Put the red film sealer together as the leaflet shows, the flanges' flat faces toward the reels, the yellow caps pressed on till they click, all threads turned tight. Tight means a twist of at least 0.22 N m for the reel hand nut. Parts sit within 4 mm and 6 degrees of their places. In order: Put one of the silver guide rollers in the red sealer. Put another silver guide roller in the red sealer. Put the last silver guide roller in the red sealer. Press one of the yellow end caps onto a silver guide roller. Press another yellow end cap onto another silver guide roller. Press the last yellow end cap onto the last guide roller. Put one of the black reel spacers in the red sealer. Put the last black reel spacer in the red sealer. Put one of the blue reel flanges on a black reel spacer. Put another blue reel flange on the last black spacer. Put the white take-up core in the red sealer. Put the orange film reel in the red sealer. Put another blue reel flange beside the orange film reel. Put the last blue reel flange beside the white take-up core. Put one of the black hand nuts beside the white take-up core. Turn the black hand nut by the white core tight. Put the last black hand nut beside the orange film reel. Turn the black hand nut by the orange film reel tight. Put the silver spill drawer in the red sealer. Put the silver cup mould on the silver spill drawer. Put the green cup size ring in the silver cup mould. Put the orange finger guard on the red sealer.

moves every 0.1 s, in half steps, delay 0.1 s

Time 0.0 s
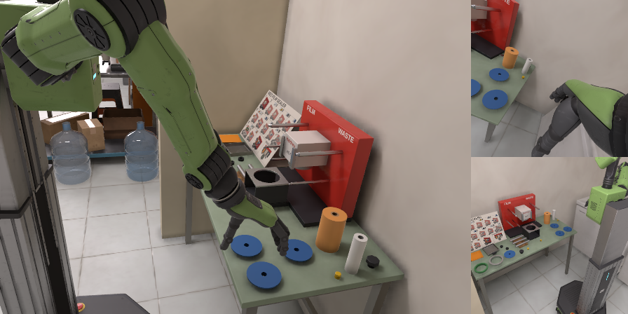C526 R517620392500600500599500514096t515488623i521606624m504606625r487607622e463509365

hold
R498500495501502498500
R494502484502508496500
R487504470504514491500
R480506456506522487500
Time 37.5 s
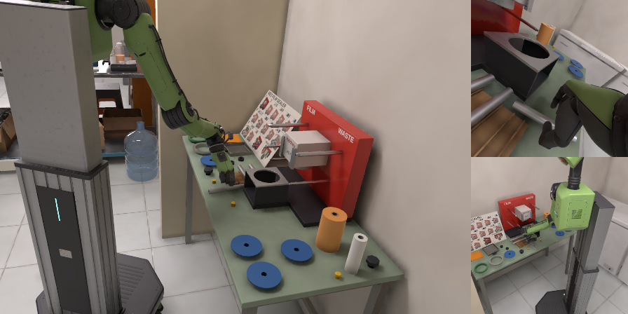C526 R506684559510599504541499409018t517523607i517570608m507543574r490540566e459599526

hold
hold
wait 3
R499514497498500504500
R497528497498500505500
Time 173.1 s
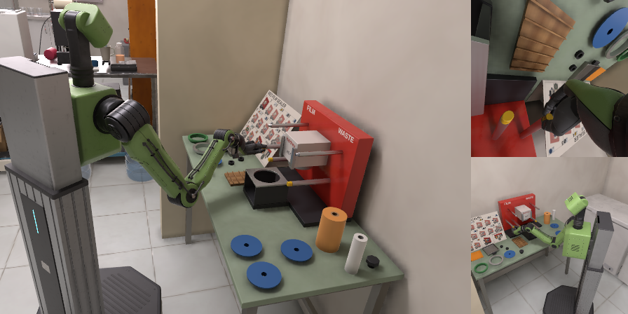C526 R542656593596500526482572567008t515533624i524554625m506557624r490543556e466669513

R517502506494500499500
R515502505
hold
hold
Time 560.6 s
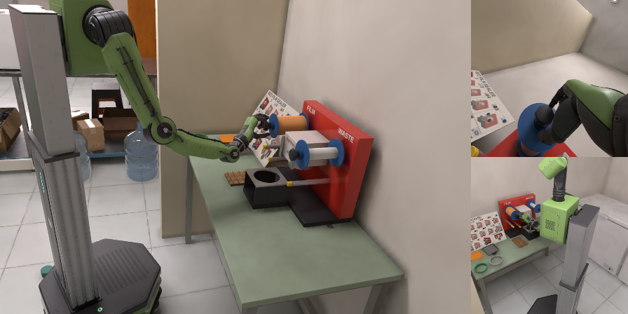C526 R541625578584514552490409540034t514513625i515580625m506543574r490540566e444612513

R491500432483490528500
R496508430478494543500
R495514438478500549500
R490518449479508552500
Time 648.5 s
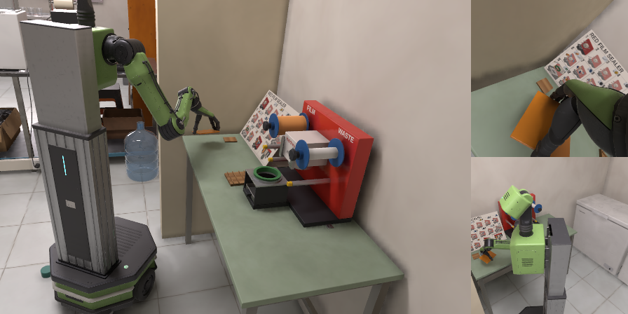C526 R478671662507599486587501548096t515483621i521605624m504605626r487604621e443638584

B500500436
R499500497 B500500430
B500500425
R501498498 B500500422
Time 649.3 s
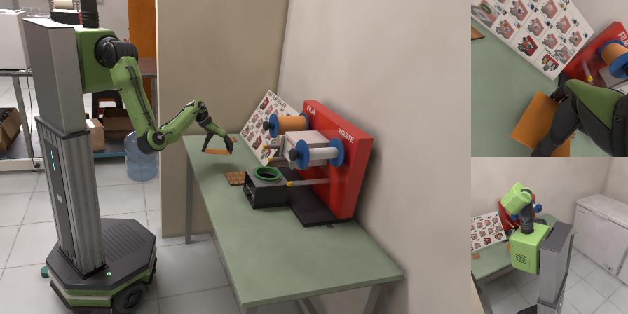C526 R493671602501599484600500506096t515483621i521605624m504605626r487604621e428638547

B500500435
B500500442
R499500502 B500500451
B500500461
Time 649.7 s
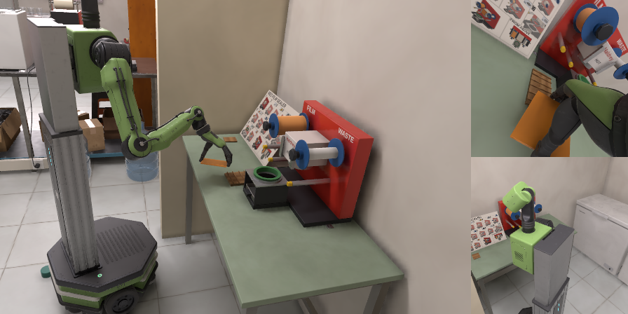C526 R491671577498599484599500488096t515483621i521605624m504605626r487604621e417638534

B500500472
B500500483
R501498503
hold
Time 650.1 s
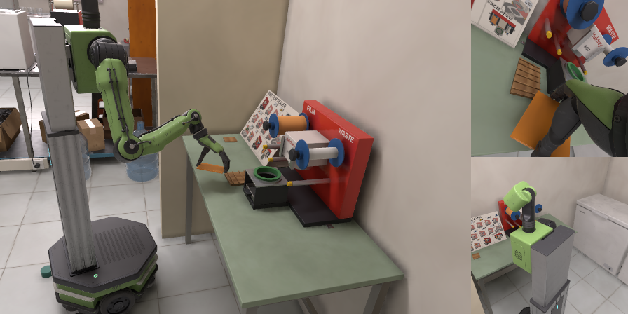C526 R489671569497599484598500482096t515483621i521605624m504605626r487604621e413638531

hold
hold
hold
R494512532506488501500m501497500r500495502
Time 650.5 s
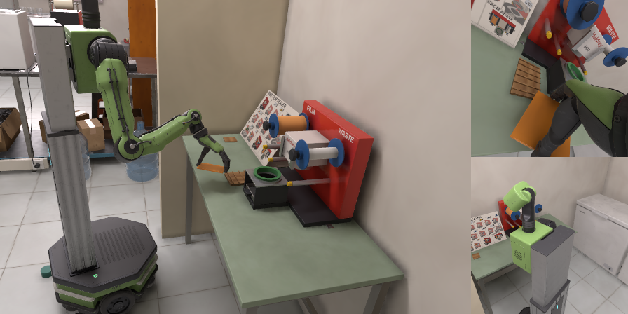C526 R490671570497599484598501482096t515483621i521605624m504605626r487604621e414638531

R489526568512478503500
R483530591514470502500
R477528604515466500500r500497501
R469526611516464498500
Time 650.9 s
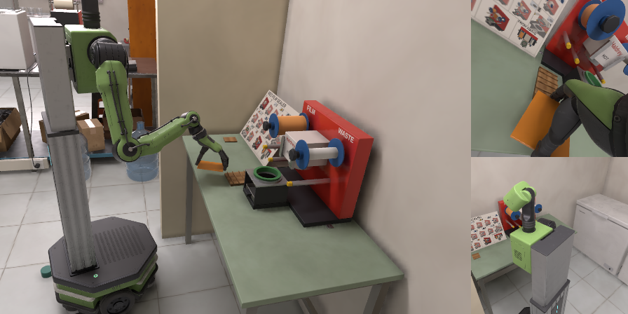C526 R486677588498600493600503504096t515483621i521605624m505605625r487605622e407645543

R464522613517464497500
R452516610516464494500
R441512601513464495500
R436510574508470497500
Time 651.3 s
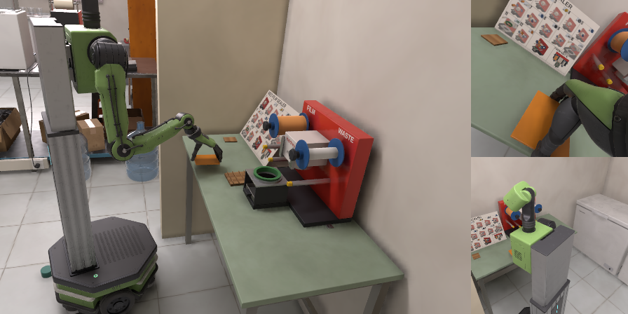C526 R477681611501600504595498531096t515483621i521605624m505605625r487605622e395651560

R437508548504478500500
R453506527503486499500
R473504516502492501500t500515504m499496500
R488500508500496500500
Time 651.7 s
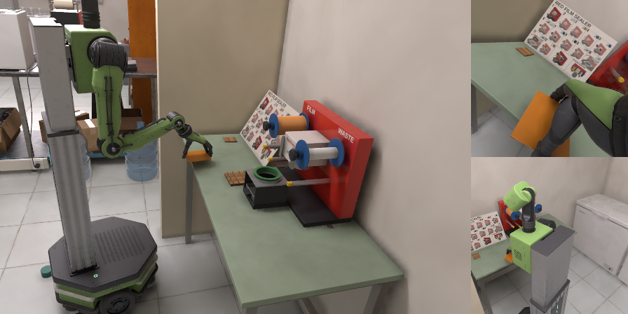C526 R467682618501600506591497542096t515483621i521605624m504605625r487605622e385651565

hold
hold
hold
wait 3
R505508502
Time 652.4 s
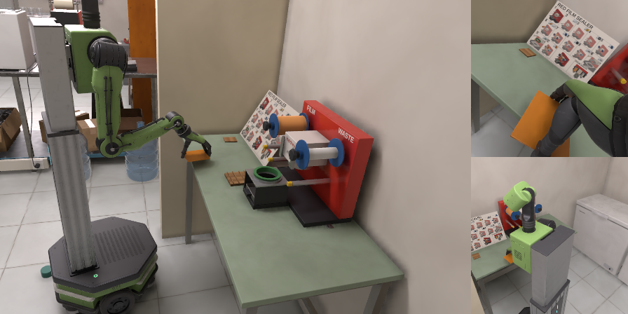C526 R467682618501600506590496543096t515483621i521605624m504605625r487605622e385651566

R511516505501500498500
R508520501
R504520500
R500518500
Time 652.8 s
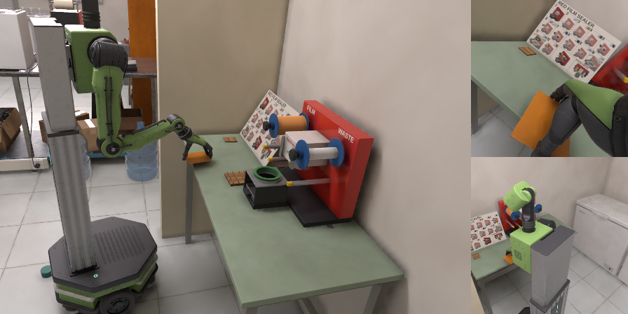C526 R469686619502600506590496543096t515483621i521605624m504605625r487605622e385651566

R500514500
R498512499
R500510500
R500506500
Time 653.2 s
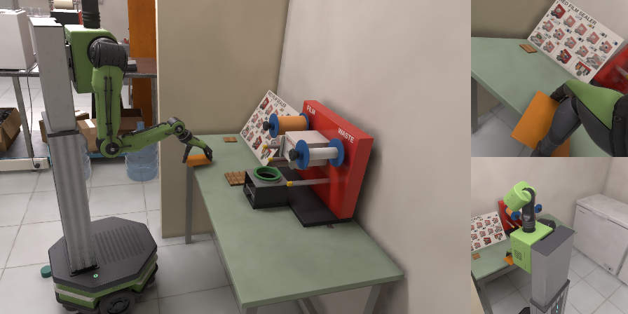C526 R469689619502600506590496543096t515483621i521605624m504605625r487605622e385651565

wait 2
Rt500507502i500497501m500498500r500498500
Rt500501500i500501500m500500501r500500501
Rt500499499i500502499m500502500r500502500
R500500500t500497498i500502499m500503499r500503499
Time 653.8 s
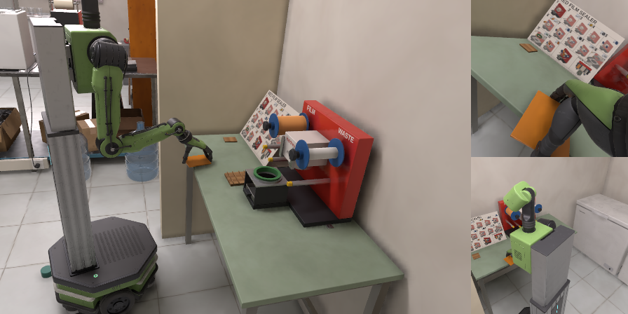C526 R469689619502600506590496543096t516483621i521607624m504606625r487606622e385651565

Rt500496497i500503498m500504498r500504498
Rt500494497i500508496m500509495r500509495
Rt500497498i500507496m500507496
Rt500500499
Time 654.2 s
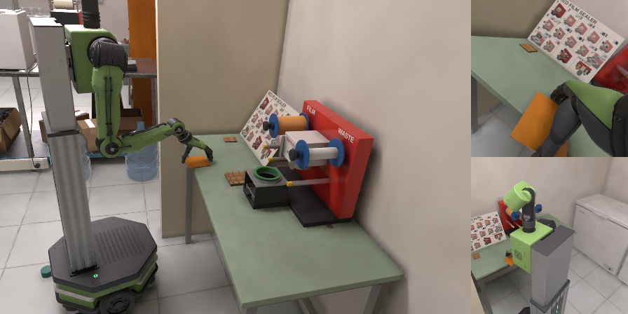C526 R469689619502600506590496543096t515477618i521613621m504613622r487613618e385651565

R500494500t500501500
R498482499
R507468499500498496500t501500501
R521456498499494487500t500501500
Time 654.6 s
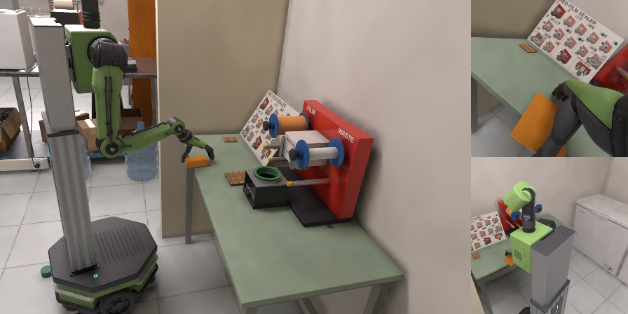C526 R469687619502600506590495543096t516478618i521615619m504616620r487616617e385651565

R538456498500488471500
R555468499501482454500
R561478497501480444500
R555482494504482443500
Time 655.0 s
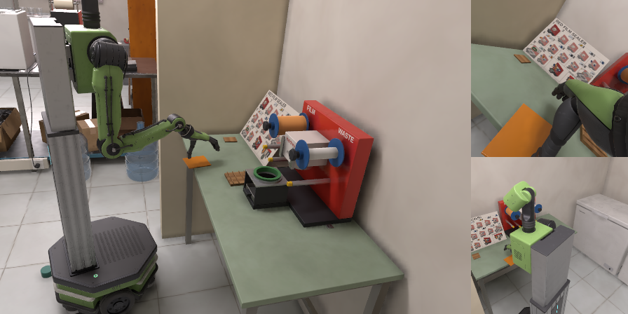C526 R479678619527596508581473552096t516479618i521615619m504616620r487616617e387651560

R543482493506482443500
R531482490506484443500
R519482487509486447500
R507482485511486450500
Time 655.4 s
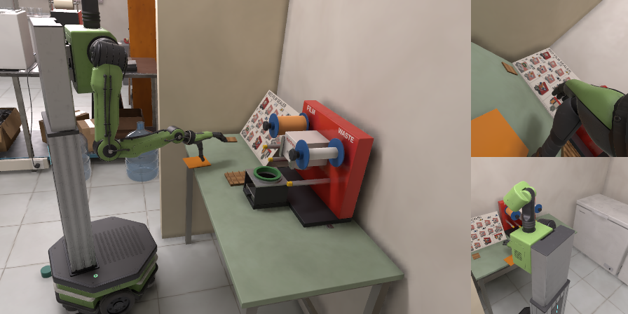C526 R489674617563576516555441559096t516479618i521615619m504616620r487616617e386649551

R493484481515486452500
R479484478518486455500
R467484472521486459500
R453486468523484464500
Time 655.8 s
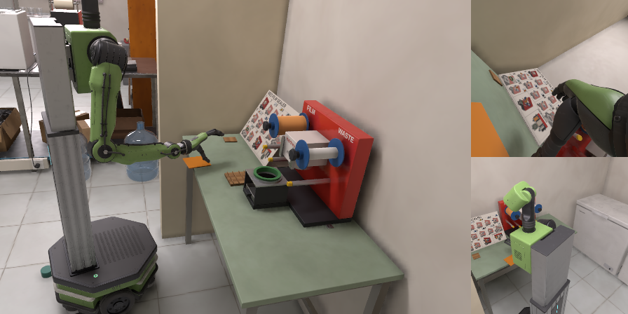C526 R487669613582548531525420555096t516479618i521615619m504616620r487616617e383647544

R440486462527482468500
R428488456532480473500
R416492449535478476500
R404494441537474482500
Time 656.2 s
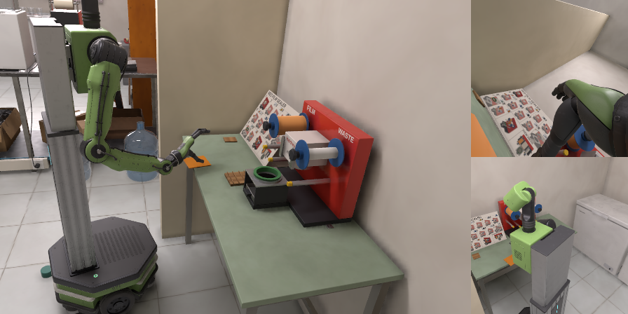C526 R473665605584520550499408538096t516479618i521615619m504616620r487616617e379644537

R395494437540470489500
R391494435538466498500
R390496437538464504500
R390496437538462508500
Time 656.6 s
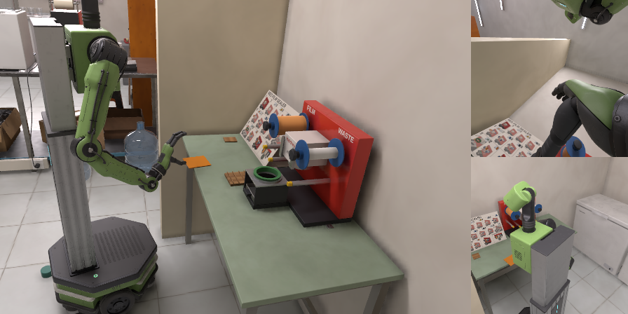C526 R449664592571498570488401509096t516479618i521615619m504616620r487616617e373640531

R392496438538460513500
R393494441536456516500
R403494447533458519500
R419494457527464519500
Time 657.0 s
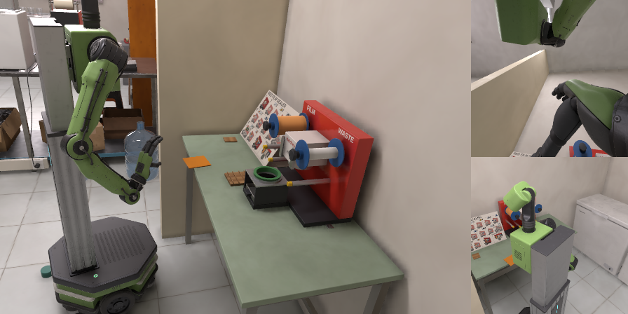C526 R424662579548482586500402480096t516479618i521615619m504616620r487616617e366636529

R445494471518474515500
R477498487
R496500498504496502500
hold
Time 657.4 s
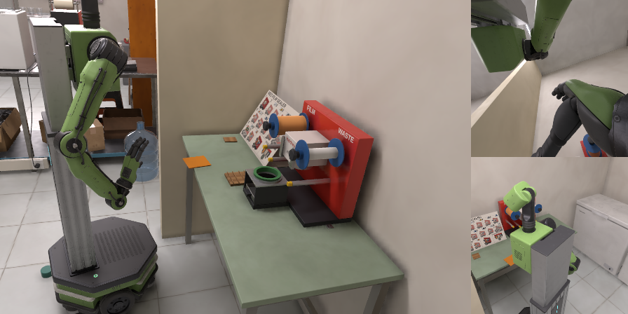C526 R414661574537477590512405471096t516479618i521615619m504616620r487616617e364635528

hold
Ri500499500
Rt500501502i501497502m501498501r500492502
Rt500506504i502494504m502495503r500459501
Rt500508505i502491505m502493504r502434479
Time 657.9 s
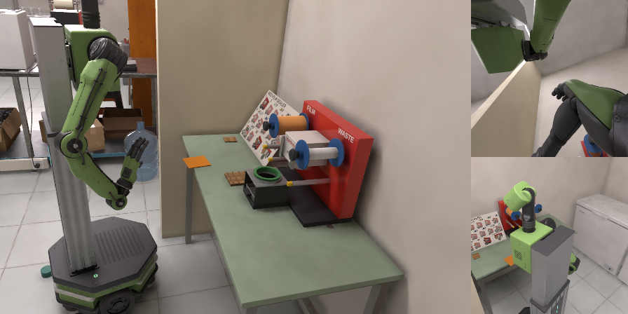C526 R414661574536476590512405470096t515480619i521613620m504614621r487609618e364635528

Rt500507504i502493504m502493504r503441453
Rr500470452
Rr501493473
Ri500501500
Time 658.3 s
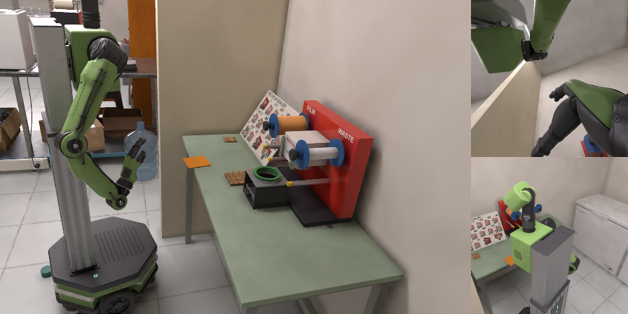C526 R414661574536476590512405470096t515488623i524604625m507607625r489541571e364635529

Rr501500498
B500500501
Rr500500499 B500500507
B500500515
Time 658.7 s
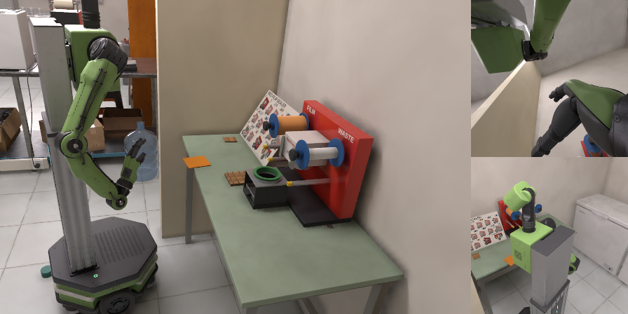C526 R414661574536476590512405470096t515488623i524606624m507606625r490541567e364635529

B500500524
R502500501 B500500531
B500500539
B500500545
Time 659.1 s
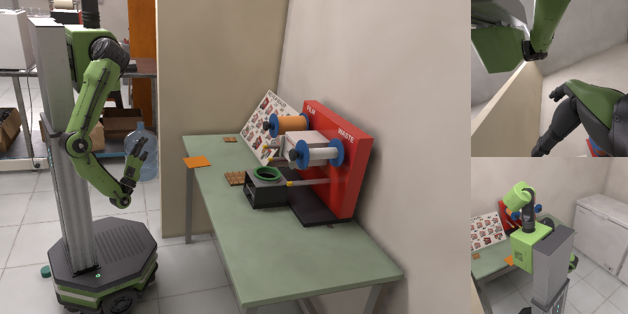C526 R416661579529476593514405471096t515488623i524606624m507606625r490540566e371636530

B500500551
B500500557
B500500564
B500500568
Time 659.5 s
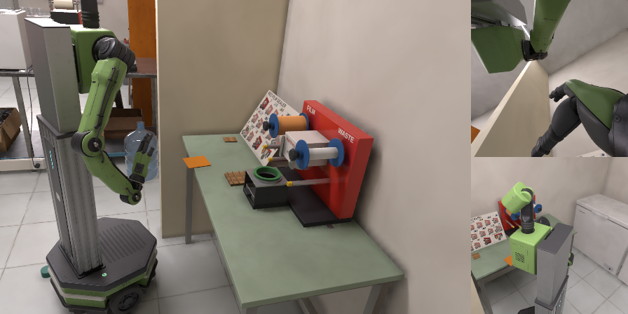C526 R419661590514476596519405474096t515488623i524606624m507606625r490540566e383636534

B500500573
R499498502 B500500576
B500500579
R500500500 B500500581
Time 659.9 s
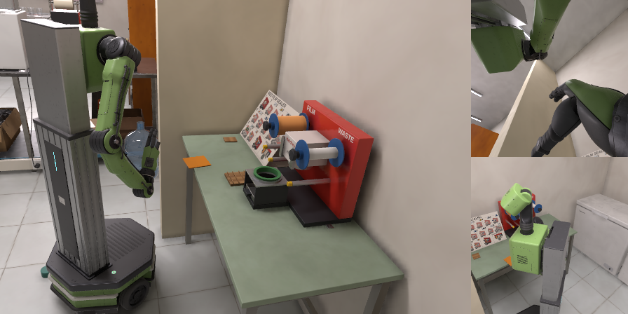C526 R419661605492476597524405479096t515488623i524606624m507606625r490540566e397635542

B500500582
B500500583
B500500583
B500500582
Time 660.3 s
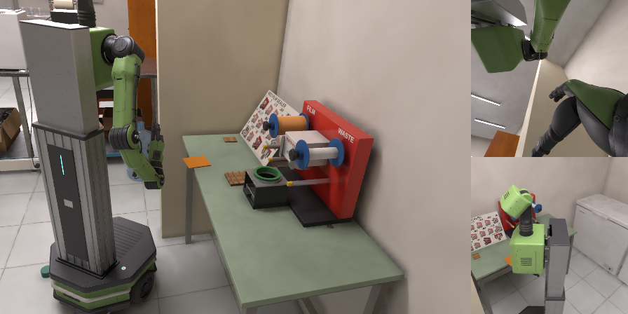C526 R416661621468476592529405485096t515488623i524606624m507606625r490540566e410636555

B500500580
B500500578
B500500574
B500500570
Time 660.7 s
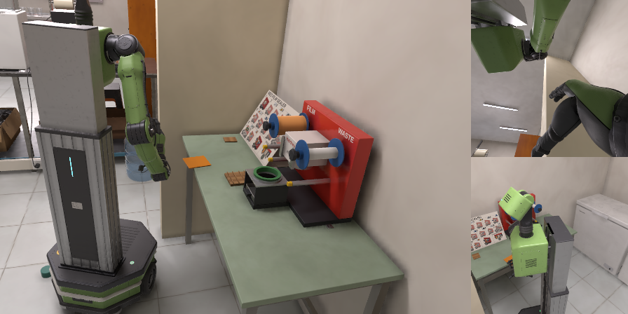C526 R409661635447476581532405493096t515488623i524606624m507606625r490540566e418636569

B500500566
B500500561
B500500555
B500500548
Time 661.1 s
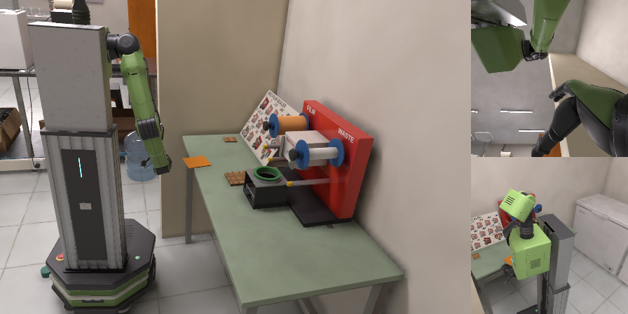C526 R401661645432476570532405499096t515488623i524606624m507606625r490540566e423636582

B500500541
B500500534
B500500527
B500500519
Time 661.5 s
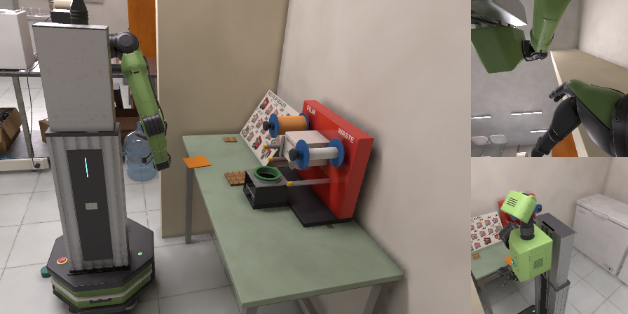C526 R395661650424476561532405503096t515488623i524606624m507606625r490540566e424636589

B500500511
R501500498
B501500500
B502500499
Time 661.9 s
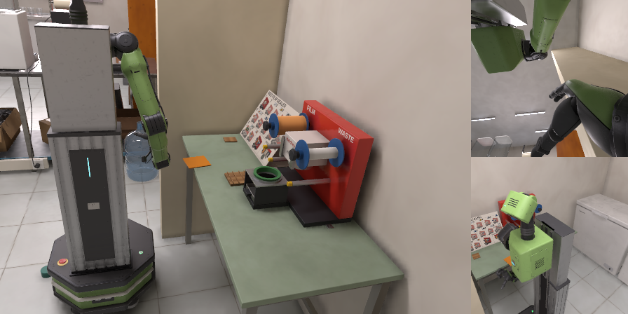C526 R393661651423476559532405504096t515488623i524606624m507606625r490540566e425635591

B503500499
B504500500
B505500500
B506500500
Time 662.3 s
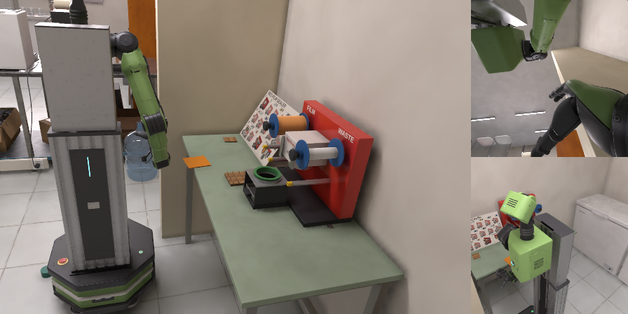C526 R393661652423476559532405504096t515488623i524606624m507606625r490540566e424635592

B507500500
B507500500
B508500500
B509500500
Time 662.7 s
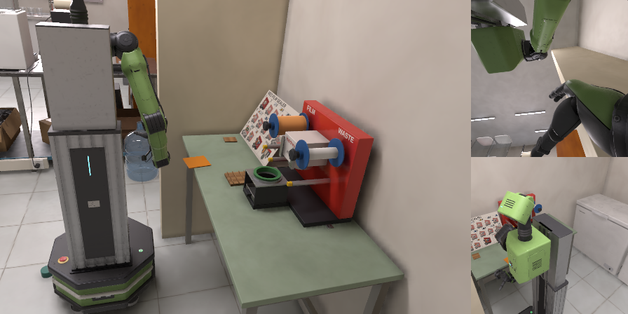C526 R392661655423476559532405504096t515488623i524606624m507606625r490540566e423635595

B510500500
B510500500
B510500500
B510500500
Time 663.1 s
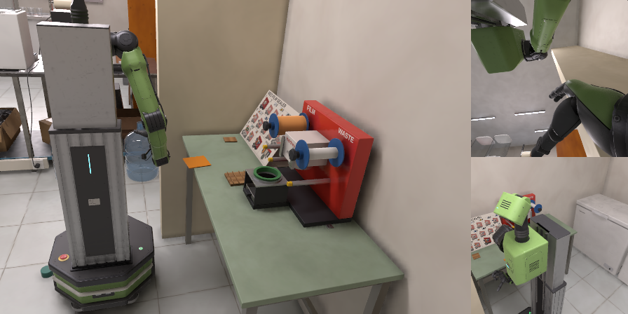C526 R391661660423476559532405504096t515488623i524606624m507606625r490540566e422635600

B511500500
B511500500
B511500500
B510500500
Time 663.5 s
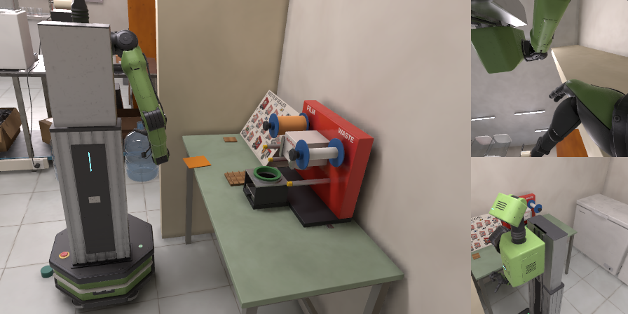C526 R390661664423476559532405504096t515488623i524606624m507606625r490540566e421635604

B510500500
B509500500
B509500500
B508500500
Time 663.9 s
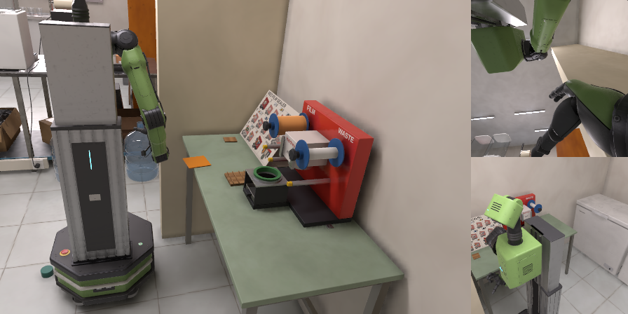C526 R389661668423476559532405504096t515488623i524606624m507606625r490540566e420635608

B507500500
B507500500
B506500500
B505500500
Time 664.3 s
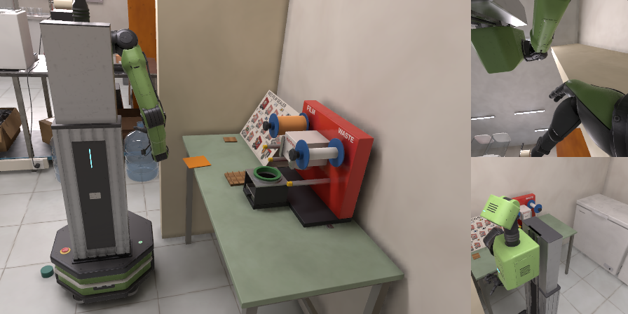C526 R388661671423476559532405504096t515488623i524606624m507606625r490540566e419635611

B503500500
B503500500
hold
hold
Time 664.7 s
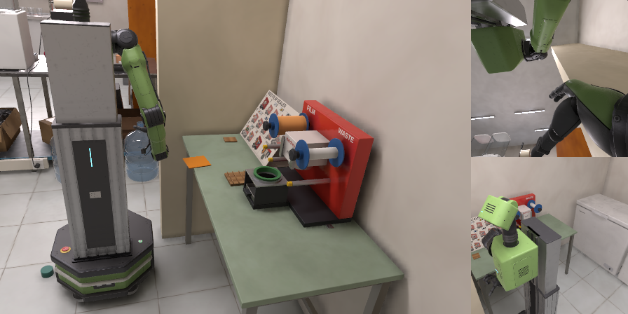C526 R388661672423476559532405504096t515488623i524606624m507606625r490540566e419635612

hold
hold
hold
hold
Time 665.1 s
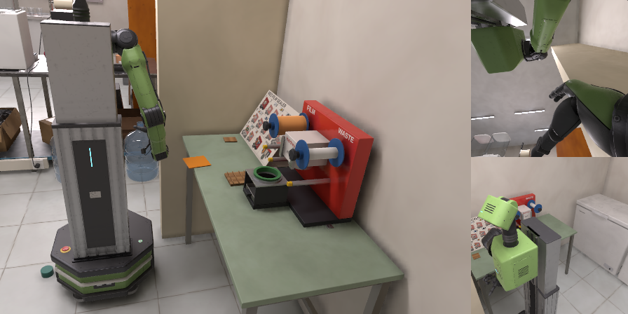C526 R388661673423476559532405504096t515488623i524606624m507606625r490540566e419635612

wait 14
B500500496
B500500491
B500500487
B500500487
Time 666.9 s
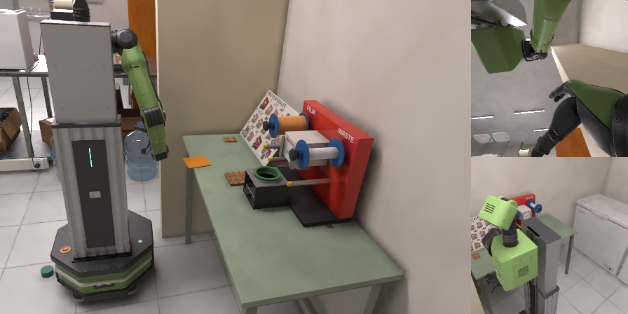C526 R388661672424476560532405503096t515488623i524606624m507606625r490540566e419635611

B500500490
B500500494
hold
hold
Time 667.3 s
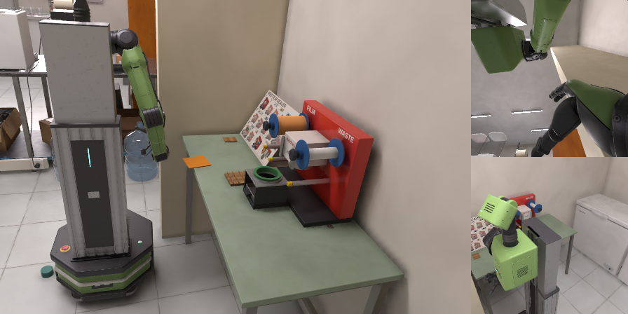C526 R390661671425476562532405502096t515488623i524606624m507606625r490540566e418635609

hold
hold
hold
hold
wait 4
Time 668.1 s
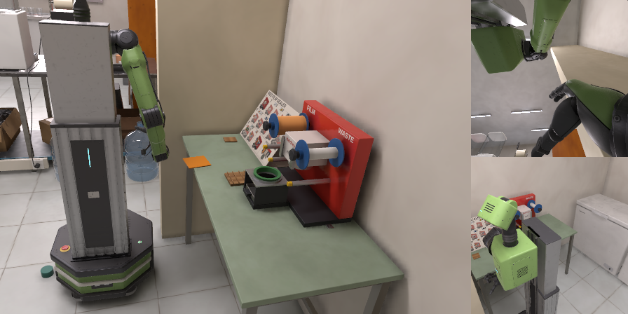C526 R390661671425476562532405502096t515488623i524606624m507606625r490540566e418635609

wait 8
B498500500
B488500500
B472500501
B461500502
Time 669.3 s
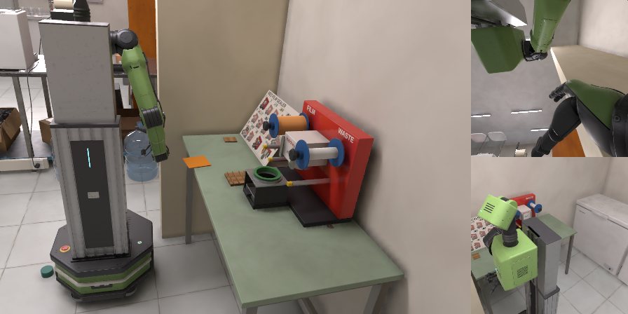C526 R390661669425476562532405503096t515488623i524606624m507606625r490540566e420636604

B461500501
B472500501
B488500500
B498500496
